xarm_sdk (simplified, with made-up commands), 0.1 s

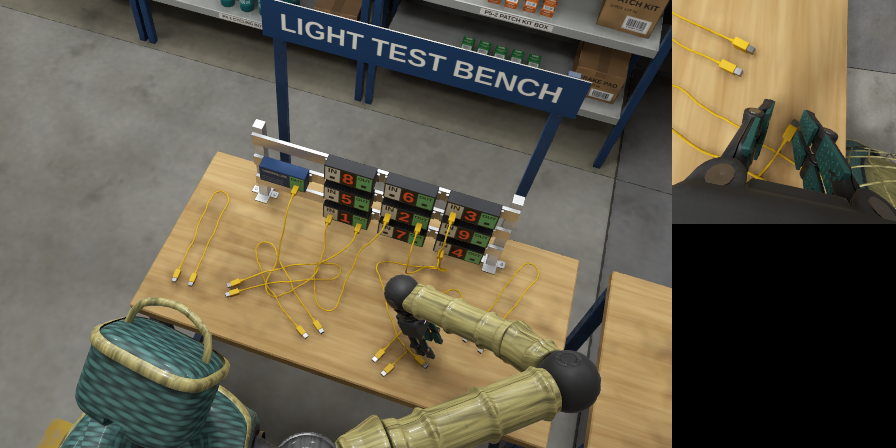R 543 -481 905, -16 -42 -89, -92 39 -2, 36. Base. Camera -192 -264 2591, 54 4 -84, 11 -99 3
arm.set_servo_cartesian([543.2, -481.2, 905.2, -178.8, -26.6, -113.8])
arm.set_gripper_position(273)
base.move(0.0, 0.0, 0.0)

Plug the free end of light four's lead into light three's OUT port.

arm.set_servo_cartesian([540.6, -480.8, 901.6, -178.4, -25.0, -117.4])
